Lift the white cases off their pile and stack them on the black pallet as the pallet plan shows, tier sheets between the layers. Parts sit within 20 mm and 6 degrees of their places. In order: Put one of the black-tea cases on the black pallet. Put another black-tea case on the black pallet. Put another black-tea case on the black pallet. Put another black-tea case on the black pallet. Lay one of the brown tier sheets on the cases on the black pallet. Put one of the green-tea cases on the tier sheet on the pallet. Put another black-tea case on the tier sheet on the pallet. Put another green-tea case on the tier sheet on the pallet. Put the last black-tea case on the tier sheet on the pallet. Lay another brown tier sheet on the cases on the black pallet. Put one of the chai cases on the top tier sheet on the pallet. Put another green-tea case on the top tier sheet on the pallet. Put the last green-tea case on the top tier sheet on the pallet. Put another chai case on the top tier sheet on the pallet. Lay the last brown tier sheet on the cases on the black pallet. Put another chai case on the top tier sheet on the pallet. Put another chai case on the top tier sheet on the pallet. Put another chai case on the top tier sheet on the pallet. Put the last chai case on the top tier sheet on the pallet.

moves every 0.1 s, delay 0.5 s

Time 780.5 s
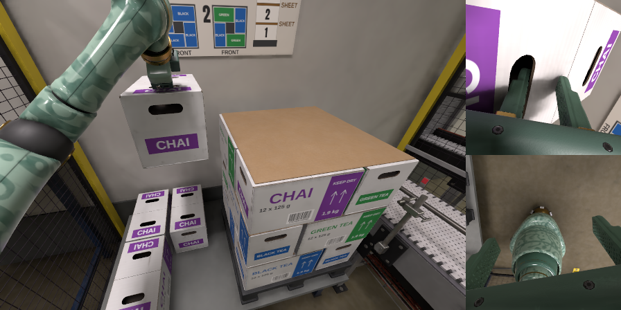C534 R621568230500600500554500416110e606500160 L455528381480570569482428567032e420537313 E517533

hold
L501492496504500501506
L501492496 B502498499
B504495498
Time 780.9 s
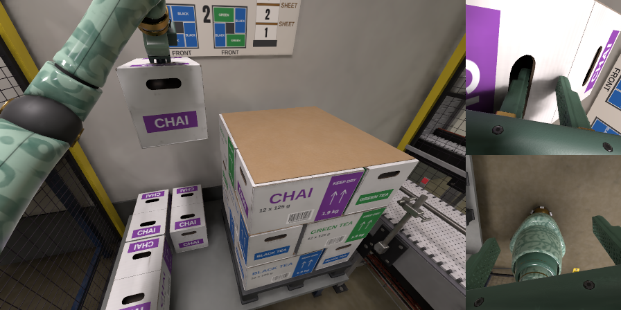C534 R621568230500600500554501416110e606500160 L453517385478569569478428566032e426530314 E517533

B506491496
B509488494
B512485493
L501493497504500501500 B515481491
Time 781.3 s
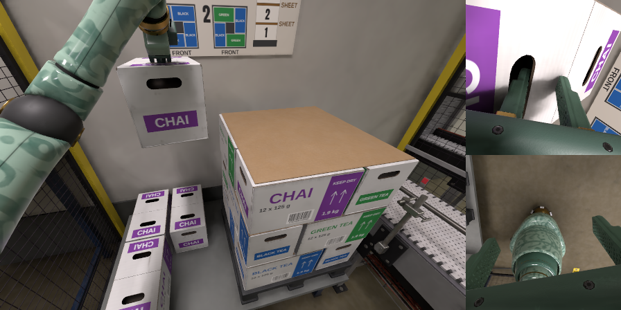C534 R621568230500600500554501416110e606500160 L453517385477569569478428566032e426530314 E517533

L501494497505500502500 B517478489
B519475488
B521472487
L501492496504500501500 B522470486
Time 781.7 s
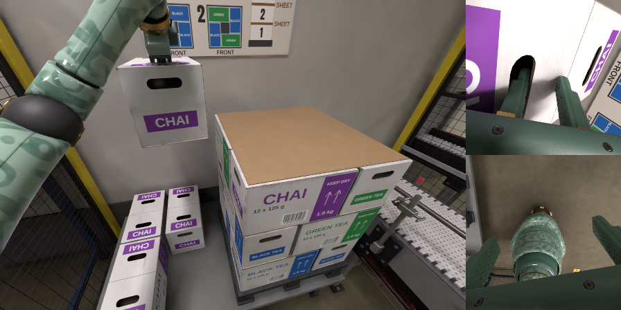C534 R622568230500600500554501416110e606500160 L454517385477569569478427565032e427530314 E517533

B524468485
B525466484
L501493496503500502500 B526464483
B527463483
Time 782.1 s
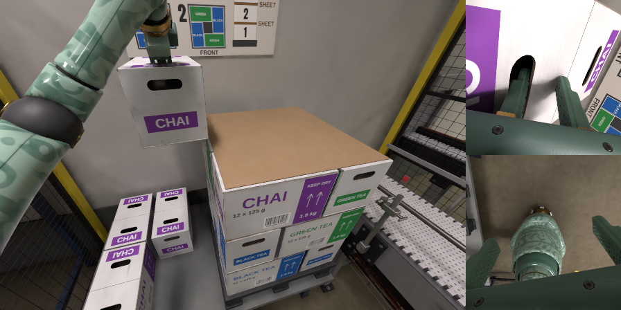C534 R622568230500600500554500416110e606500160 L454518385477568570479426564032e426530314 E517533

B528463483
L500493497504500501500 B528463482
B528462482
B528463483
